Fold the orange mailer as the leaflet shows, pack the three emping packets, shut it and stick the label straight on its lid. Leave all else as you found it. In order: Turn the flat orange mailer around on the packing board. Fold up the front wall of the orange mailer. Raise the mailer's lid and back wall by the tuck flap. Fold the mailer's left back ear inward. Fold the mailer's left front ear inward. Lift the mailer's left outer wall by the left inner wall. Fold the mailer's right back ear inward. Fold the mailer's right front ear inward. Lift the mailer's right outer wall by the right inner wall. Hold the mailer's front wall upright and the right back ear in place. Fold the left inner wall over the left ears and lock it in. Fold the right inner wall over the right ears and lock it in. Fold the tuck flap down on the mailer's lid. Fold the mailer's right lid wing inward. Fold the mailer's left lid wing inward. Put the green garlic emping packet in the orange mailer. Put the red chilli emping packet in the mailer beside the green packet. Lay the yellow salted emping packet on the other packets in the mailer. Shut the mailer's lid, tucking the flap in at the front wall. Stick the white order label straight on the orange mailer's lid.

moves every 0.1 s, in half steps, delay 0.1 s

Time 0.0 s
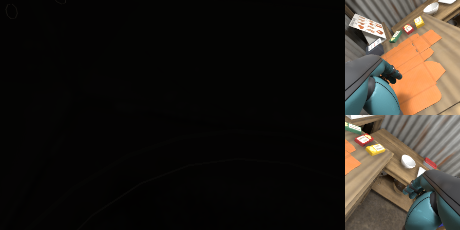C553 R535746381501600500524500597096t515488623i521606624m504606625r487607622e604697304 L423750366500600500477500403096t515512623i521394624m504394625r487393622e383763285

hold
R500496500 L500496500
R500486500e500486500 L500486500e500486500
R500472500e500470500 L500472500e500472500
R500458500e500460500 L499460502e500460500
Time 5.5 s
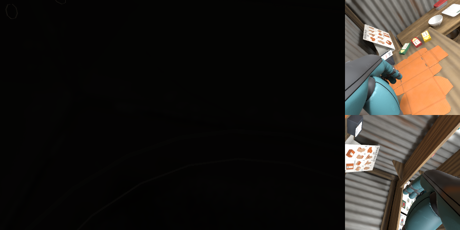C553 R560713390539522590415471544096t515488623i521606624m504606625r487607622e611753277 L423715366500600500477500403096t515512623i521394624m504394625r487393622e383727285

R545628429429516553500e491536445
R538614420433514546500e491530448
R530598415438514538500e492524451
R523584414444512532500e494520455
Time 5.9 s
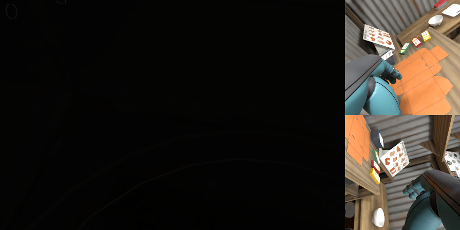C553 R570746372524581554436471571096t515488623i521606624m504606625r487607622e608763261 L423715366500600500477500403096t515512623i521394624m504394625r487393622e383727285

R519570418450510529500e496516460
R516558423455508525500e496514463
R511546430461506519500e495510469
R509534438466504515500e496508475
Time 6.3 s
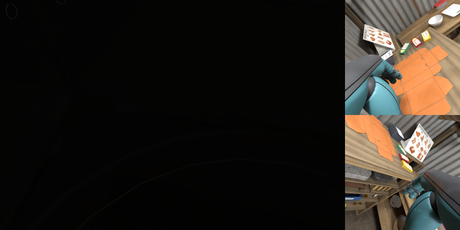C553 R574761353509597521446487583096t515488623i521606624m504606625r487607622e608766253 L423715366500600500477500403096t515512623i521394624m504394625r487393622e383727285

R507526446472502511500e499506478
R506520459479502508500e499504483
R505514473485502505500
R502506485491500504500
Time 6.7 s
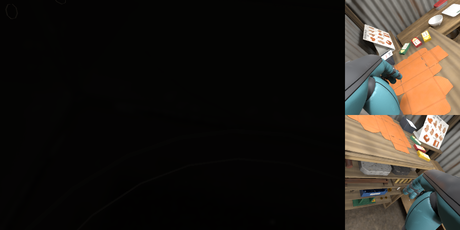C553 R575766342501600503448498585096t515488623i521606624m504606625r487607622e607767249 L423715366500600500477500403096t515512623i521394624m504394625r487393622e383727285

R500502493
R501500498
hold
hold
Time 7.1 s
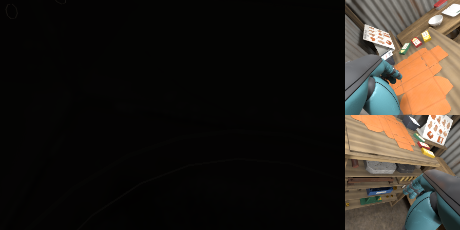C553 R575767340500600500448500585096t515488623i521606624m504606625r487607622e607767248 L423715366500600500477500403096t515512623i521394624m504394625r487393622e383727285

Rt500504501i500496501m500495500r500495500 L521536508t500496501i500504501m500505500r500505500
Rt500512501i500488501m500488500r500488500 L544572517500502500500t500489501i500512501m500512500r500512500
Ri500486501m500488500r500488500 L564596517t500489501i500514501m500512500r500512500
Rt500512500i500489500m500488500r500488500 L576600517500504500500t500488500i500511500m500512500r500512500
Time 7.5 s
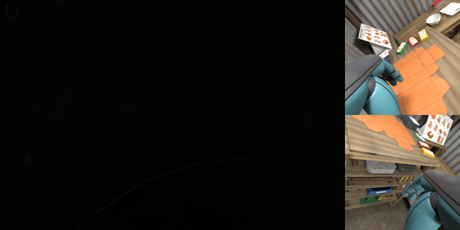C553 R575767340500600500448500585081t515498624i521594626m504596625r488596622e607767248 L430728369499600499476499403082t515502624i521406626m504404625r488404622e384731284

Rt500512500i500489500m500488500r500488500 L588600513t500488500i500511500m500512500r500512500
Rt500512500i500490500m500488500r500488500 L595594508501504498500t500488500i500510500m500512500r500512500
Rt500507500i500497500m500499500r500495500 L606584502t500494500i500502500m500501500r500506500
Rt501520498i500490499m500495499r500497500 L613574498501504498500t501480498i500510499m500505499r500504500
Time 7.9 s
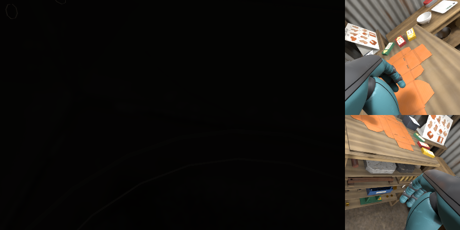C553 R575767340500600500448500585057t515511624i521582626m504583625r488583622e607767248 L447746371499600499474499404058t515490624i521417626m504417625r488417622e385733284

Rt500504500i500497500m500498500 L617564491t500497500i500503500m500502500e540534550
Rt501517497i500488498m500491499 L622556487501504498500t501483497i500512498m500509499e563558551
Rt499492500i500503500m500499500r500499500 L627546482t499507500i500497500m500501500e577566550
L627536478501504498500e588564548
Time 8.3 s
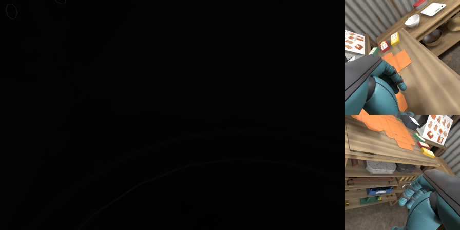C553 R575767340500600500448500585036t516524623i521574625m504578625r488581622e607767249 L476760368500600499471499404037t516476623i521426625m504422625r488419622e398743297

L629530475
Rt500496501 L629524472500504500500
L630516470
L627512466500502500500
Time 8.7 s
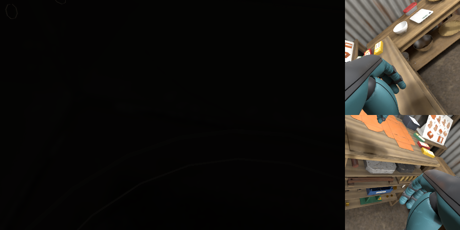C553 R575767340500600500448500585052t515513624i521580625m504580625r488581622e607767249 L503766362500600500469500405051t514486624i521420625m504420625r488419622e419754306

L617506467
L598502472501502498500
L559500484
L520502493500502500500
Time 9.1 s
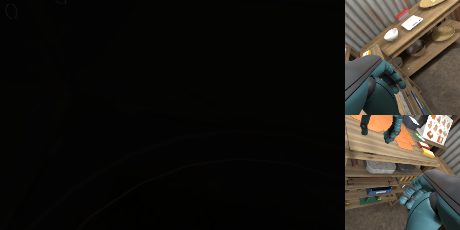C553 R575767340500600500448500585052t515514625i521580625m504580625r488581622e607767249 L524767357500600500468500405051t515486624i521420625m504420625r488419622e437759311

hold
L498500499
hold
B503500500
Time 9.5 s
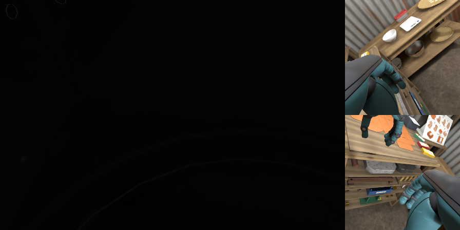C553 R575767340500600500448500585052t515514625i521580625m504580625r488581622e607767249 L524767357500600500468500405051t515486624i521420625m504420625r488419622e437759311

B509500500
B517500500
B524500500
B530501501
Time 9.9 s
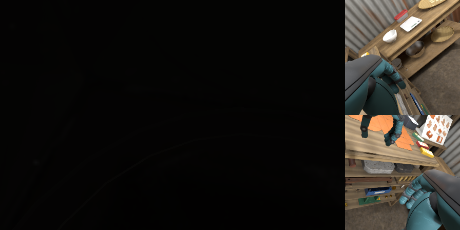C553 R576767346500600500448500585052t515514625i521580625m504580625r488581622e609767254 L525767362500600500468500405051t515486624i521420625m504420625r488419622e438759317

B536501501
B542500501
B547500500
B552501500
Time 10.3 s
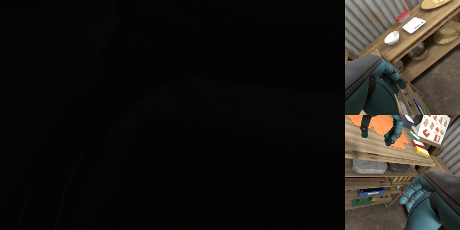C553 R580767363500600500448500585052t515514625i521580625m504580625r488581622e613767271 L529767379500600500468500405051t515486624i521420625m504420625r488419622e442759333

B557501501
B562500501
B565500501
B568500501
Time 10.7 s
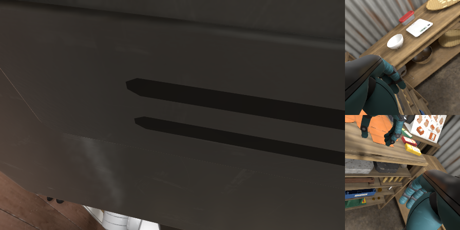C553 R586767388500600500447500585052t515514625i521580625m504580625r488581622e619767297 L534767404500600500468500405051t515486624i521420625m504420625r488419622e448759358

B570500501
B573501501
B574501501
B575500501
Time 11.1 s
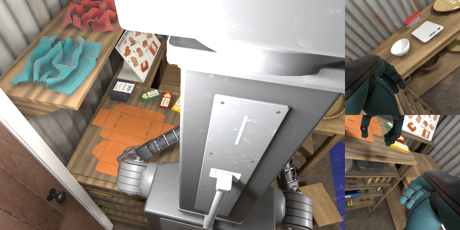C553 R591767414500600500447500585052t515514625i521580625m504580625r488581622e624767319 L540767430500600500468500405051t515486624i521420625m504420625r488419622e453759380

B575500501
B574500501
B573500501
B571500500
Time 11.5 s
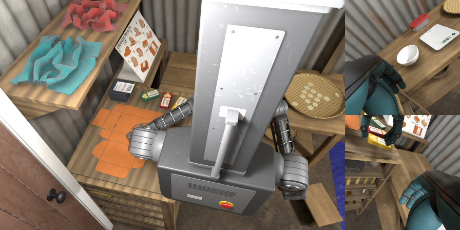C553 R599767449500600500447500585052t515514625i521580625m504580625r488581622e633767358 L548767465500600500469500405051t515486624i521420625m504420625r488419622e461759418

B569500500
B565500501
L500500500 B562500501
B558500501
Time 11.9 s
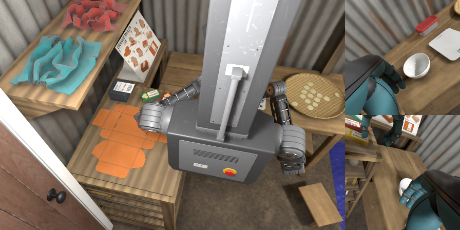C553 R605767477500600500447500585052t515514625i521580625m504580625r488581622e639767385 L554767492500600500469500405051t515486624i521420625m504420625r488419622e468759446

B553500501
B548500501
B542500500
B537500500
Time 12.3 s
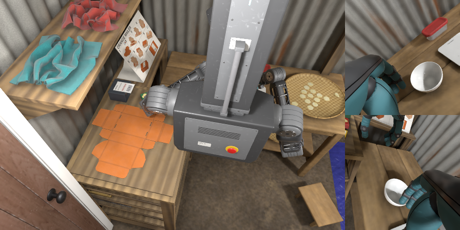C553 R610767497500600500447500585052t515514625i521580625m504580625r488581622e644767406 L558766513500600500469500405051t515486624i521420625m504420625r488419622e472759466

B530500500
B524500501
B517500501
B511500500
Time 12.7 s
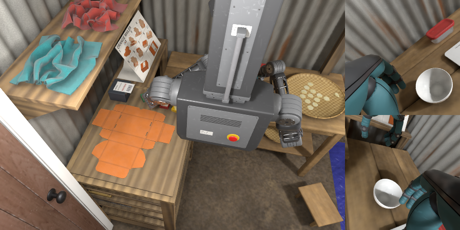C553 R612767508500600500446500584052t515514625i521580625m504580625r488581622e646767417 L561767524500600500469500405051t515486624i521420625m504420625r488419622e475759476

hold
hold
hold
hold
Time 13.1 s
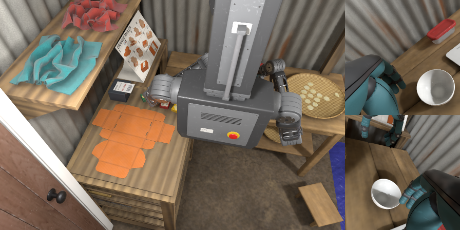C553 R612767509500600500446500584052t515514625i521580625m504580625r488581622e646767417 L561767524500600500469500405051t515486624i521420625m504420625r488419622e475759477

hold
hold
B500500497
B500500493
B500500487
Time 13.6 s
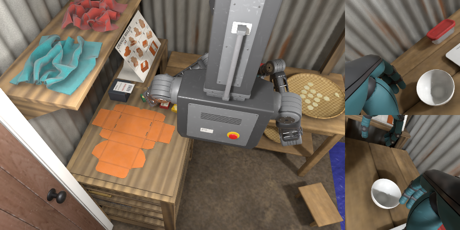C553 R613767508500600500447500585052t515514625i521580625m504580625r488581622e646767417 L562767524500600500468500405051t515486624i521420625m504420625r488419622e476759478

B500500482
B500500477
B500500473
B500500468
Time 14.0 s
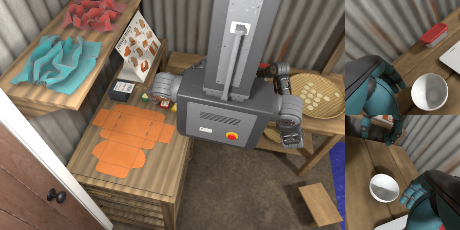C553 R620767504500600500453500588052t515514625i521580625m504580625r488581622e647767410 L569767523500600500462500407051t515486624i521420625m504420625r488419622e480759483

B500500463
B500500458
B500500454
B500500450
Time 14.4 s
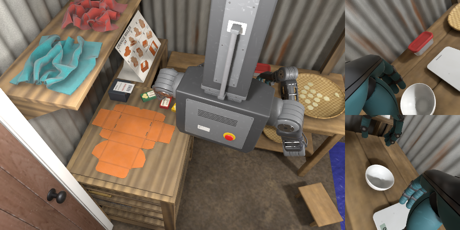C553 R631767495500600500464500593052t515514625i521580625m504580625r488581622e646767399 L583767520500600500451500413051t515486624i521420625m504420625r488419622e490759490

B500500446
B500500441
B500500437
B500500434
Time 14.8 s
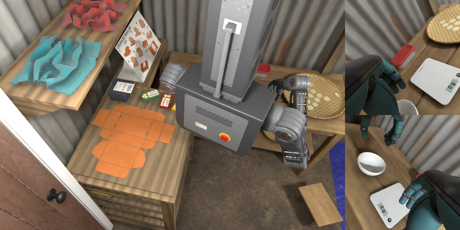C553 R645767480500600500480500598052t515514625i521580625m504580625r488581622e644767383 L602767513500600500437500422051t515486624i521420625m504420625r488419622e505759500

B500500431
B500500428
B500500425
B500500423
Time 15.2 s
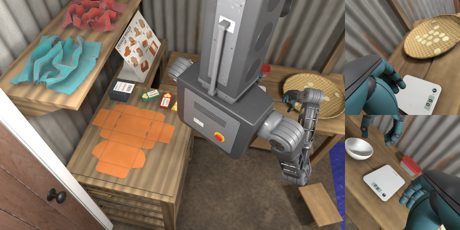C553 R658767459500600500501500600052t515514625i521580625m504580625r488581622e636767364 L623767500500600500422500437051t515486624i521420625m504420625r488419622e525759507

B500500420
B500500418
B500500416
B500500414
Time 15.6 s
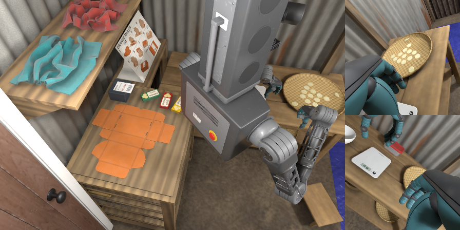C553 R667767431500600500525500597052t515514625i521580625m504580625r488581622e623767344 L643767480500600500409500458051t515486624i521420625m504420625r488419622e550759510

B500500413
B500500412
B500500411
B500500411
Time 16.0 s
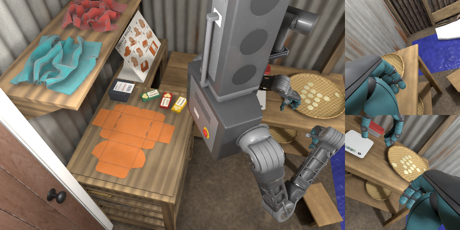C553 R669767401500600500549500587052t515514625i521580625m504580625r488581622e605767328 L659767454500600500402500482051t515486624i521420625m504420625r488419622e577759507

B500500411
B500500411
B500500411
B500500412
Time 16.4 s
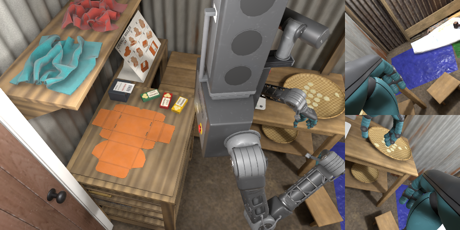C553 R663767370500600500570500571052t515514625i521580625m504580625r488581622e582767316 L667767424500600500400500509051t515486624i521420625m504420625r488419622e602759497

B500500413
B500500415
B500500416
B500500418
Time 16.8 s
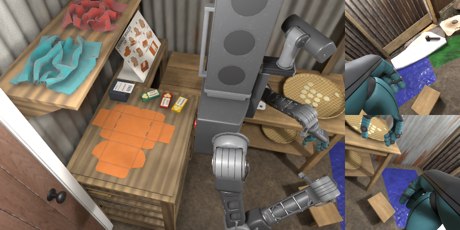C553 R652767346500600500584500554052t515514625i521580625m504580625r488581622e564767312 L668767398500600500405500531051t515486624i521420625m504420625r488419622e618759485

B500500420
B500500423
B500500425
B500500428
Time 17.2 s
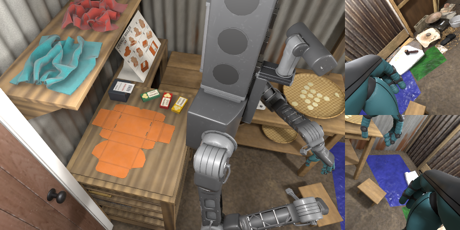C553 R635767324500600500594500533052t515514625i521580625m504580625r488581622e541767312 L662767371500600500414500552051t515486624i521420625m504420625r488419622e634759467

B500500431
B500500435
B500500439
B500500442
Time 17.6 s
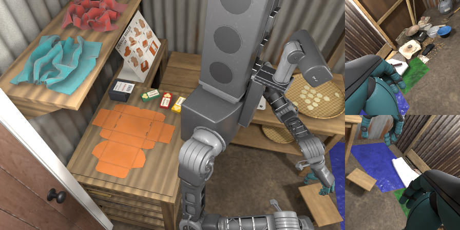C553 R615767307500600500599500511052t515514625i521580625m504580625r488581622e518767317 L651767347500600500428500569051t515486624i521420625m504420625r488419622e647759445

B500500446
B500500450
B500500455
B500500459
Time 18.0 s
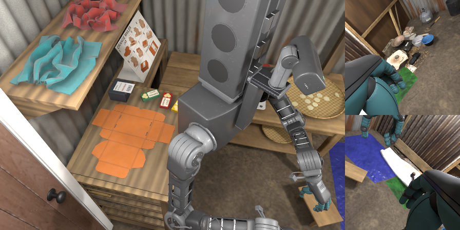C553 R599767299500600500600500496052t515514625i521580625m504580625r488581622e505767323 L641767333500600500439500579051t515486624i521420625m504420625r488419622e651759430

B500500463
B500500468
B500500473
B500500478
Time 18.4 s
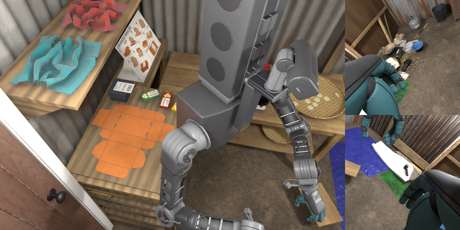C553 R588767295500600500599500486052t515514625i521580625m504580625r488581622e497767328 L633767324500600500447500585051t515486624i521420625m504420625r488419622e653759420

B500500483
B500500488
B500500493
hold
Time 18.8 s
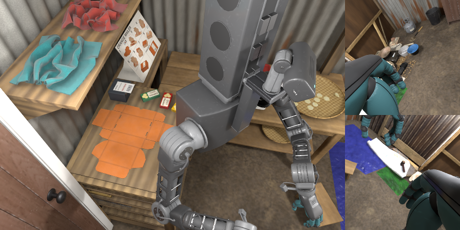C553 R584767293500600500598500483052t515514625i521580625m504580625r488581622e494767330 L630767321500600500451500587051t515486624i521420625m504420625r488419622e653759416

B500500497
B500500492
B500500486
B500500482
